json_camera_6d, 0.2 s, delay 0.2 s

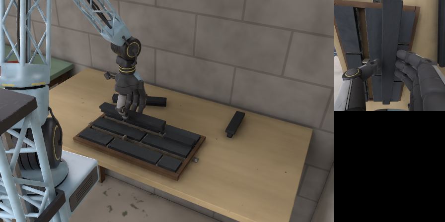R -147 -1 1353, -1 82 57, 46 -50 73, 34, tips 0 -31 175, 30 27 178, 0 27 178, -30 26 178. Base. Camera 836, 2 -84 -54
{"arm": {"position": [-0.147, -0.001, 1.353], "rotation": [-0.890, -0.268, 0.370, 0.457, -0.504, 0.733], "gripper": 0.034, "thumb": [0.000, -0.031, 0.175], "index": [0.030, 0.027, 0.178], "middle": [0.000, 0.027, 0.178], "ring": [-0.030, 0.026, 0.178]}, "base": [0.000, 0.000, 0.000]}

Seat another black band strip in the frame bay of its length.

{"arm": {"position": [-0.148, 0.003, 1.356], "rotation": [-0.893, -0.271, 0.361, 0.451, -0.501, 0.739], "gripper": 0.019, "thumb": [0.000, -0.007, 0.167], "index": [0.030, 0.014, 0.174], "middle": [0.000, 0.015, 0.174], "ring": [-0.030, 0.015, 0.174]}, "base": [0.000, 0.000, 0.000]}
